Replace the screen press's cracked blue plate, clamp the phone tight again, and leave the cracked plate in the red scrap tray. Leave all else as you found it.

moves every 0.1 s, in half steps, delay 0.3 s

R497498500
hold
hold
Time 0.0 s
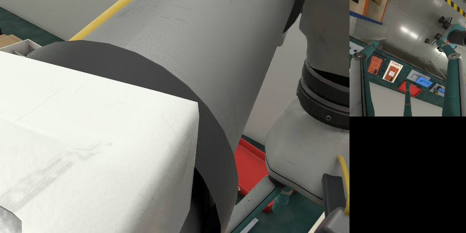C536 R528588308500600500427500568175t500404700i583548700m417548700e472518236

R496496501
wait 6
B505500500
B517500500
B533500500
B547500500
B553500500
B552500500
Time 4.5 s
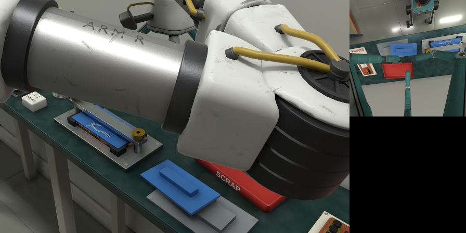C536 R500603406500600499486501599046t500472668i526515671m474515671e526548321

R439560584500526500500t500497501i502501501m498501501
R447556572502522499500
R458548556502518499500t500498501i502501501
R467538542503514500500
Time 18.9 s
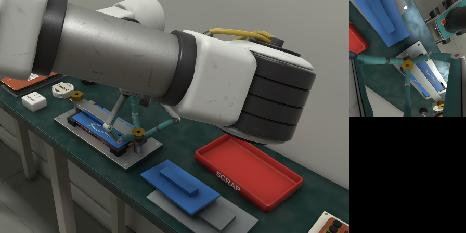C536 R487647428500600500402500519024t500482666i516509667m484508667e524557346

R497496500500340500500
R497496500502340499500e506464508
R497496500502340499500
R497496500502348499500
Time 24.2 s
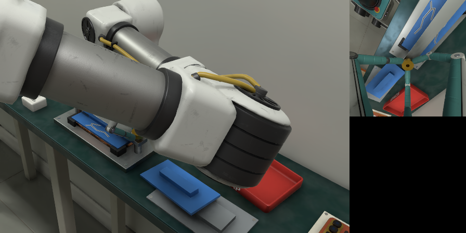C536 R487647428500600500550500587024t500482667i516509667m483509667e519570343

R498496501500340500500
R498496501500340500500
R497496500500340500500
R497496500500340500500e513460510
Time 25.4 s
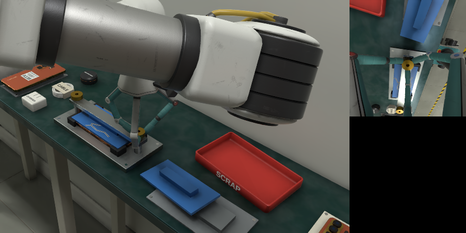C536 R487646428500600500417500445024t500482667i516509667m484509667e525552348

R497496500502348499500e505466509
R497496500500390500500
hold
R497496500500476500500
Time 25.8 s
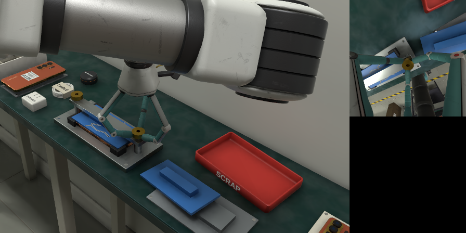C536 R487646428500600500492500400024t500482666i516509667m484509667e526547350

hold
Rt500505498i492496496m508497496
Rt500504498i493496496m507498497
Rt500502499i497498498m504499498
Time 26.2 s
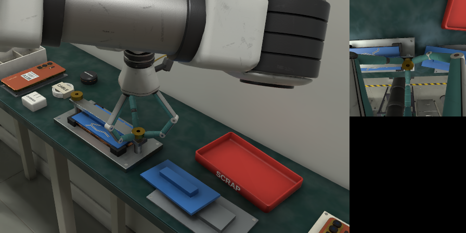C536 R487646428500600500528500404024t500482666i516509667m484509667e526544351

R497498500500502500500t500501500i500499500m500499500
R497498500500528500500t500499500i501500500m499500500
R497498500500572500500t500498500i501500500m499501500
R497498500500610500500i501501500m499501500
R497498500499634498500t500498500i501502500m498501500
R497498500499644498500t500497499i502502499m497501499
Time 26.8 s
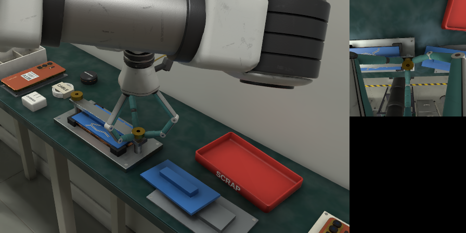C536 R487646428500600500526500403027t500481667i517510668m483510667e526544351

R497498500499646498500i503502500e497526487
R497498500500648500500t500498500i502501500m499501500
R497498500500646500500t500499501
R497498500500648500500
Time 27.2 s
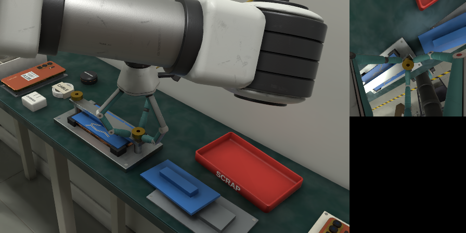C536 R487646428500600500460500408032t500478667i519511668m480512667e525548349

R497498500500646500500
R497498500500648500500e493528485
R497498500500648500500
R497498500499648498500
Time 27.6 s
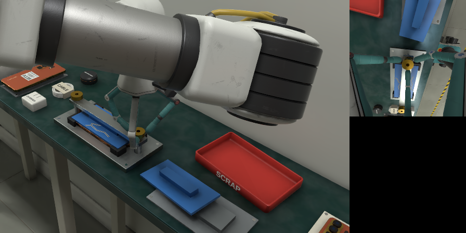C536 R487646428500600500405500467036t500476667i521512668m479513667e524553347

R497498500500646500500
R497498500500646500500
R497498500500646500500e490530487
R497498500500648500500
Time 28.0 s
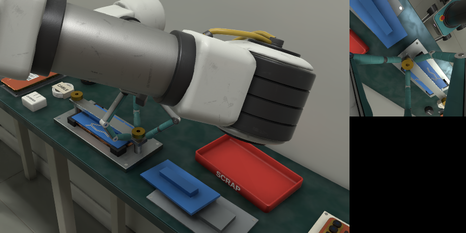C536 R487646428500600500412500548036t500476667i521512668m479513667e523558346

R497498500500648500500
R497498500500648500500
R497498500500648500500e487530490
R498498501500646500500
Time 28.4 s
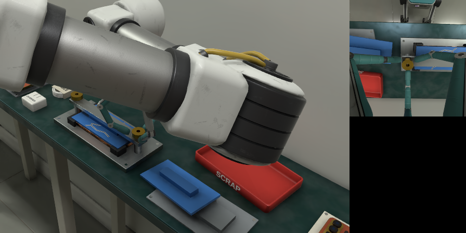C536 R487646428500600500476500597036t500476667i521512668m479513667e521564344

R498498501500646500500
R497498500500646500500
R497498500500648500500
R497498500500648500500e481536492
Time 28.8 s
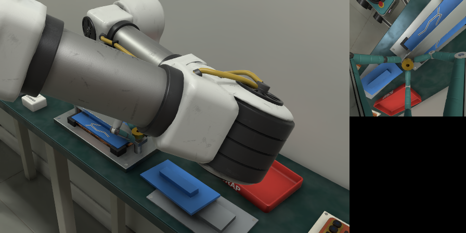C536 R487646428500600500563500577036t500476667i521512668m479513667e518571342

R497498500499648498500
R497498500499622498500t500505500i496497500m504497500
R497498500500576500500
Rt500505500i496498500m504497500
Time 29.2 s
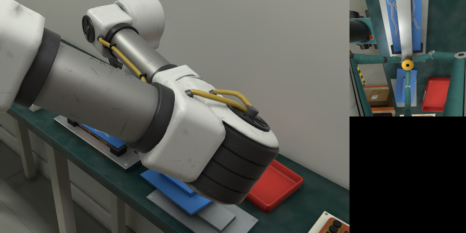C536 R487646428500600500599500516036t500476667i521512668m479513667e516576341

Rt500505500i495498500m500500501
R497498500500474500500t500502499i497499499m502498499
R497498500499424498500t500504496i494497496m506496496
R497498500499380498500t500505497i493496496m507495496e524462501
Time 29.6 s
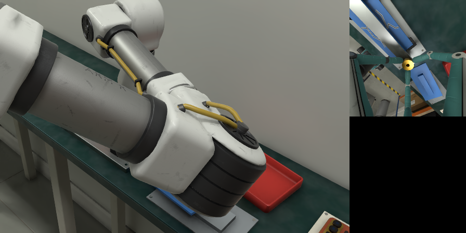C536 R487646428500600500593500463027t500480667i518510668m483510667e513580341

R497498500500354500500i494496497m507497497
R497496500500346500500t500504498i495496497
R497496500500342500500t500505498i494495497m508497497
R497496500500342500500t500506497i493495496m509497496e522454503
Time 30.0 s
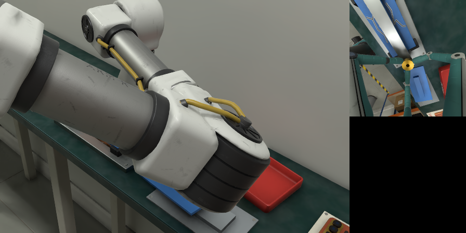C536 R487646428500600500600500494025t500482666i516510667m483509667e515578342

R497496500500340500500t500507496i492494495m510496495
R497496500500340500500
R497496500500340500500
R498496501500340500500t500506497
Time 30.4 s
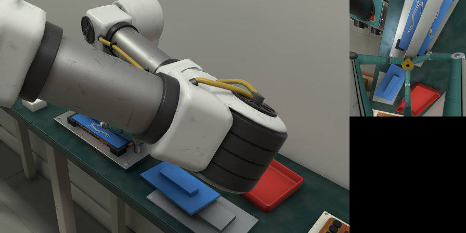C536 R487646428500600500560500580024t500482667i516510667m483509667e519569343

R498496501500340500500e516458508
R497496502500340500500
R496496501500342500500
R496496501500342500500
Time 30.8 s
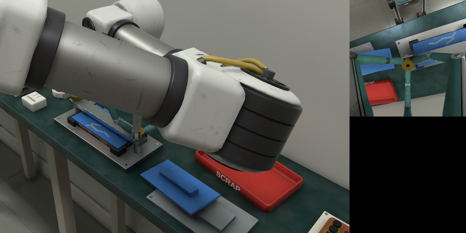C536 R487646428500600500486500599024t500482666i516509667m484509667e521564344

R497496500500342500500
R497496500499340498500e510462510
R497496500499340498500
R496496501499340498500
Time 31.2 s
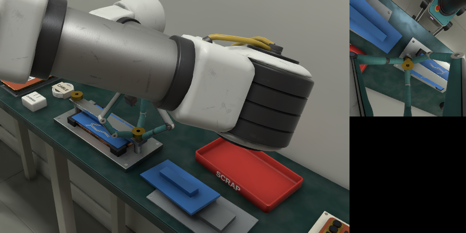C536 R487646428500600500414499551024t500482666i516509667m484509666e523558345

R496496501500340500500
R497496500500340500500e507464509
R497496500500340500500
R497496500500340500500
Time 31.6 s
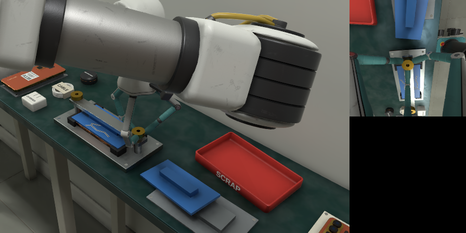C536 R487646428500600500406500465024t500482666i516509667m484509666e525553348

R497496500500342500500
R497496500500368500500
R497496500500416500500
Rt500505498i494495497m507497497
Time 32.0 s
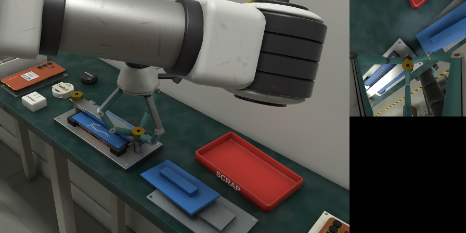C536 R487646428500600500470500405024t500482666i516509667m484509666e526547350

R497496500500486500500t500504498i495496497m506498497
hold
hold
hold
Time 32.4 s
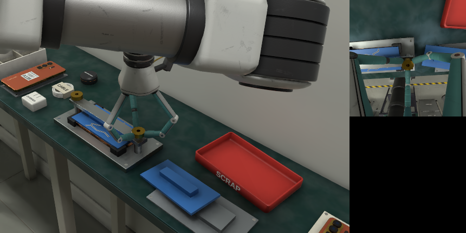C536 R487646428500600500527500404024t500482666i516509667m484509667e526544351

Rt500503499i496497498m504498498
R497496500500510500500t500501499i498499499m502499499
R497496500500548500500t500499500i501500500m499500500e501502494
R497498500500592500500t500499500i501501500m499501500
R497498500500626500500t500498500i501501500m499501500
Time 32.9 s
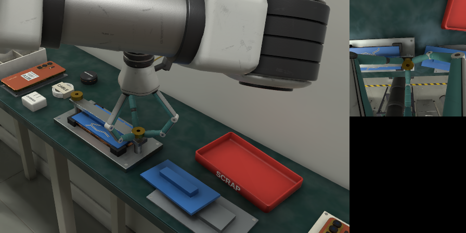C536 R487646428500600500528500404025t500481667i517509667m484510667e526544351

R497498500500640500500t500498500i501502500m498501500
R497498500500644500500t500497500i502501500m498501500
R497498500499646498500i502501500m498501500
R497498500499646498500m498500500e496526488
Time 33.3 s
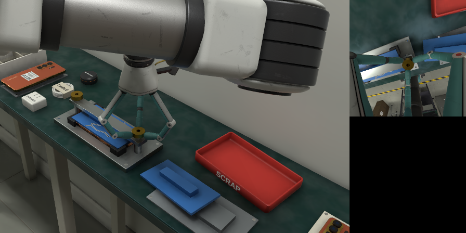C536 R487646428500600500489500401029t500480667i519510667m482511667e526546350

R497498500499648498500i501501500
R497498500500648500500t500499500m499500500
R497498500500648500500t500499501
R497498500500646500500
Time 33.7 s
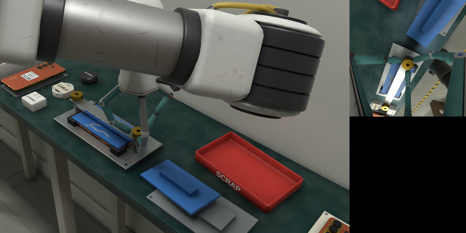C536 R487646428500600500420500440034t500477667i521511668m480512667e525551348

R497498500500646500500e493526488
R497498500500646500500
R497498500499648498500
R497498500500648500500
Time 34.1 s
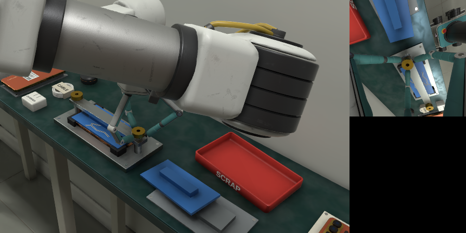C536 R487646428500600500402500519036t500476668i521512668m479512667e524556346

R497498500500648500500
R497498500500648500500
R497498500500646500500e489530489
R497498500500646500500
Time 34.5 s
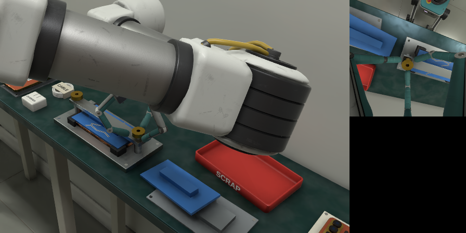C536 R487646428500600500447500585036t500476668i521512668m479512667e522561345

R498498501500646500500
R498498501500648500500
R497498500500648500500e483534491
R497498500500648500500
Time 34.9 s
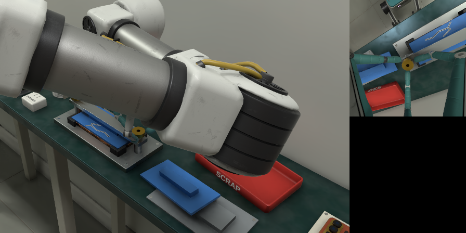C536 R487646428500600500527500596036t500476668i521512668m479512667e520567343

R497498500499646498500
R497498500499646498500
R497498500500638500500t500503500i497499500m502499500e481536492
R497498500500600500500t500505500i495498500m504498500
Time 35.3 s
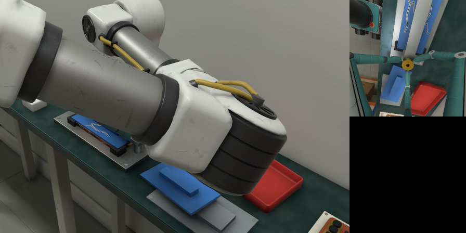C536 R487646428500600500589500545036t500476668i521512668m479512667e517573342

Rt500505500m504498500
Rt500505500i496497500m504498500
R497498500499496498500t500501499i499499499m501499500
R497498500499454498500t500504497i495498497m504497498
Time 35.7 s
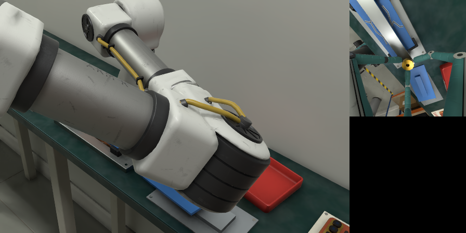C536 R487646428500600500596500471030t500479668i519511668m481511667e514579341

R497498500500408500500t500507495i492496495m507495495
R497498500500376500500t500508496i490494495m509495495e522462498
R497496500500360500500
R497496500500356500500i492494496
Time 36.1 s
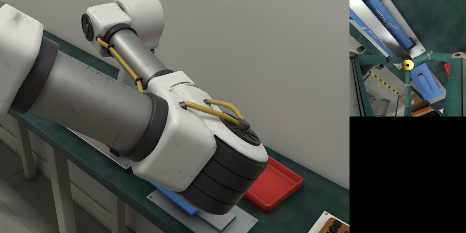C536 R487646428500600500595500469026t500481667i517510667m483510667e514579341

R497496500500354500500m509496496
R497496500501352502500e521458501
R497496500501352502500
R497496500500352500500
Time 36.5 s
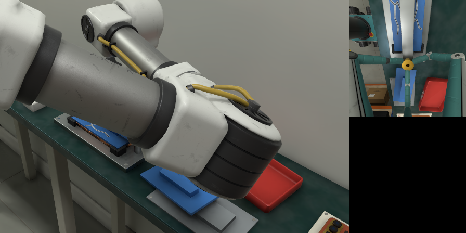C536 R487646428500600500592500540024t500482666i515510667m483509666e517573342

R498496501500354500500
R498496501500354500500
R498496501500354500500e515462506
R497496500500352500500
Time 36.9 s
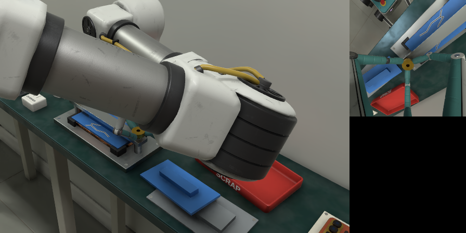C536 R487646428500600500532500595024t500482666i516510667m483509667e520567343

R496496501500352500500
R496496501500352500500
R496496501500354500500i492494495m510497495e510464510
R496496501500354500500
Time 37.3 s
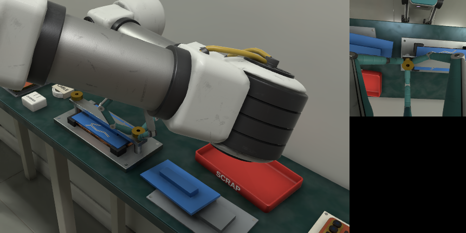C536 R487646428500600500452500588024t500482666i516510667m483509667e522561345

R496496501500354500500
R496496501500352500500
R497496500502352499500
R497496500502352499500e507464509
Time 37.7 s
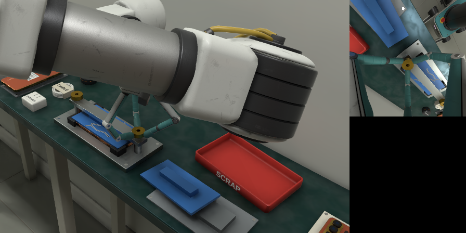C536 R487646428499600500403499524024t500482667i516510667m484509666e524556346

R497496500502354499500
R497496500499354498500
R497498500499354498500
R497496500500352500500
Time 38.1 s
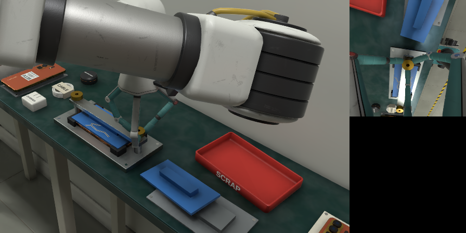C536 R487646428499600500417500445024t500482667i516509667m484510666e525551348

R497494500500360500500
R497490500500398500500
R497486500
R497480500
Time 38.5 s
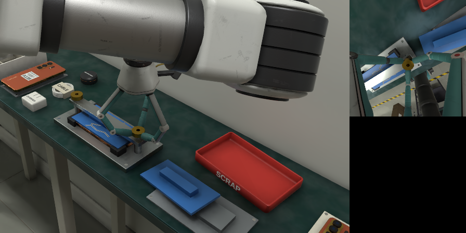C536 R487646428500600500484500401024t500482666i516509667m484510666e526546350

R499476498
hold
R497488500
R497494500
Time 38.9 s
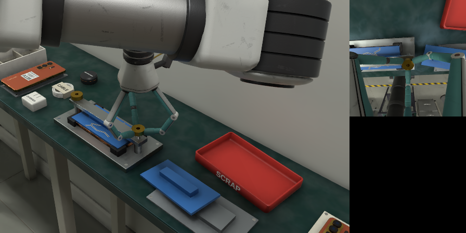C536 R487643428500600500528500404024t500482666i516509667m484510666e526542351

hold
hold
R506492508500536500500e500498500
R516486518500574500500
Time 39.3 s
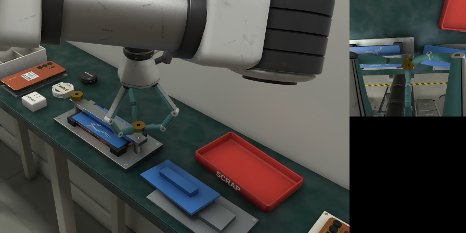C536 R487642428500600500528500404024t500482666i516509667m484510666e526542350

R527486527500606500500
R531488529500618500500
R534492530500622500500
R532494531500622497500e496512508
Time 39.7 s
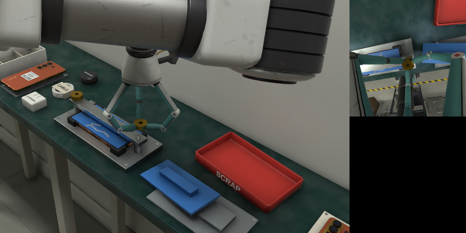C536 R489641430500600500505500400024t500482666i516509667m484510666e526542351

R533496532500622497500t500506498i490495495m508495496e496510511
R532498531499622498500e496510511
R533500532500624500500
R532502531500624500500
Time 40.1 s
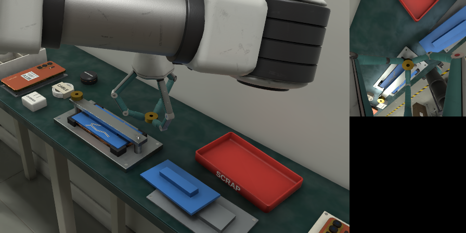C536 R495640435500600500441500419024t500482667i516509667m484510666e526544351

R532508531502624499500
R531512529502624499500
R527520527502622499500e491526515
R524526524500622500500e490528513
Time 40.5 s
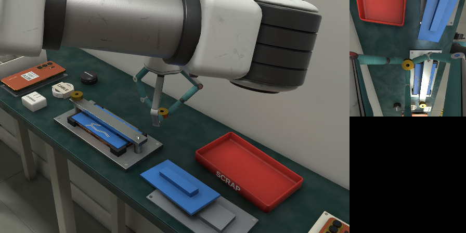C536 R500640440500600500403500476024t500482667i516510667m484509666e525546354

R519532521500622500500e488530514
R515536516500624500500e487536510
R510542510500624500500e487540506
R505544506502618499500e487540503
